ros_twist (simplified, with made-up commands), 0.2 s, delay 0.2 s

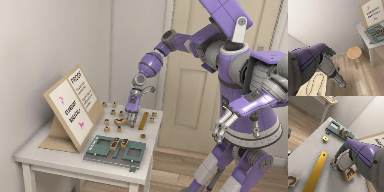R 335 -326 26, 0 0 -100, 58 82 0, 15, tips 15 26 125, 15 68 125, 6 43 74, -10 40 66. L 269 359 363, 0 0 -100, -98 17 0, 96, tips 15 12 123, 21 -106 124, 4 -106 125, -13 -107 122. Base. Camera 746 893 747, -32 -86 -40, -94 32 8

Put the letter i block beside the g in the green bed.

right_twist: {linear: {x: 0.000, y: 0.000, z: 0.000}, angular: {x: 0.00, y: 0.00, z: 0.00}}
right_gripper: {position: 0.000}
right_thumb: {thumb_x: 0.000, thumb_y: -0.001, thumb_z: -0.004}
right_index: {index_x: 0.000, index_y: -0.007, index_z: 0.000}
right_middle: {middle_x: 0.000, middle_y: 0.000, middle_z: 0.000}
right_ring: {ring_x: 0.000, ring_y: 0.000, ring_z: 0.000}
left_twist: {linear: {x: 0.000, y: 0.000, z: 0.000}, angular: {x: 0.00, y: 0.00, z: 0.00}}
left_gripper: {position: 0.096}
left_thumb: {thumb_x: 0.000, thumb_y: 0.000, thumb_z: 0.000}
left_index: {index_x: 0.000, index_y: 0.000, index_z: 0.000}
left_middle: {middle_x: 0.000, middle_y: 0.000, middle_z: 0.000}
left_ring: {ring_x: 0.000, ring_y: 0.000, ring_z: 0.000}
cmd_vel: {linear: {x: 0.000, y: 0.000}, angular: {z: 0.00}}
